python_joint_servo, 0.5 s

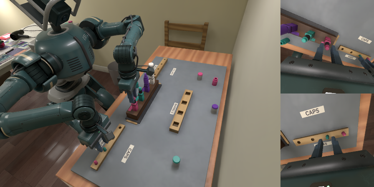R joints 110 64 -109 108 -82 87 42, 430 -313 66, -1 0 -100, 0 -100 0, 28. L joints 104 -6 -92 66 104 -93 -99, 458 -99 127, 0 0 -100, 15 -99 0, 23. Torso joints 291. Base. Camera 752 -512 604, -39 63 -67, 89 43 -11
right.servo_j([1.919, 1.116, -1.910, 1.884, -1.433, 1.510, 0.736])
right.gripper.move(0.028)
left.servo_j([1.811, -0.098, -1.608, 1.159, 1.813, -1.616, -1.732])
left.gripper.move(0.023)
torso.move(0.291)
base.move(0.000, 0.000, 0.000)

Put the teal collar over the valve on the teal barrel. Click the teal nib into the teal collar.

right.servo_j([1.916, 1.117, -1.912, 1.886, -1.436, 1.506, 0.737])
left.servo_j([1.858, -0.098, -1.639, 1.150, 1.871, -1.604, -0.935])
torso.move(0.292)
